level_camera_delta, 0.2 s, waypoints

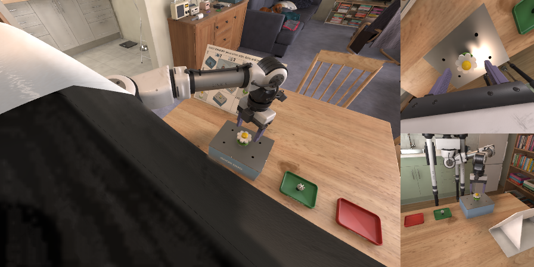R 176 422 356, 0 100 0, 55 0 -83, 77. Base. Camera 589, 0 78 63, 100 0 0

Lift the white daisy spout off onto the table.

R500505500500500499500 B500500500
